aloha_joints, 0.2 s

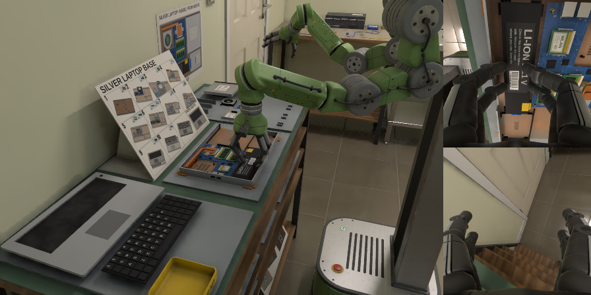R joints 23 -11 62 75 133 101 -74, 563 -475 959, 50 -50 -71, -86 -36 -35, 126, tips 18 -74 147, 18 74 147, -18 74 147, -18 -74 147. L joints 27 -19 82 47 126 141 -81, 448 381 837, 0 0 -100, 100 1 0, 21, tips 19 14 143, 18 -23 146, -18 -23 146, -18 26 147. Torso joints 640. Base. Camera 182 1308 1392, 31 -82 -47, -94 -35 -1
[0.466, -0.338, 1.426, 0.821, 2.192, 2.456, -1.409, 0.16, 0.019, 0.014, 0.143, 0.018, -0.023, 0.146, -0.018, -0.023, 0.146, -0.018, 0.026, 0.147, 0.400, -0.196, 1.089, 1.316, 2.321, 1.764, -1.284, 1.00, 0.018, -0.074, 0.147, 0.018, 0.074, 0.147, -0.018, 0.074, 0.147, -0.018, -0.074, 0.147, 0.640, 0.000, 0.000, 0.000]

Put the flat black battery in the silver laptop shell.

[0.465, -0.347, 1.431, 0.827, 2.192, 2.456, -1.412, 0.04, 0.019, 0.013, 0.143, 0.018, -0.009, 0.141, -0.018, -0.009, 0.141, -0.018, 0.008, 0.141, 0.401, -0.197, 1.090, 1.317, 2.321, 1.765, -1.285, 1.00, 0.018, -0.074, 0.147, 0.018, 0.074, 0.147, -0.018, 0.074, 0.147, -0.018, -0.074, 0.147, 0.640, 0.000, 0.000, 0.001]
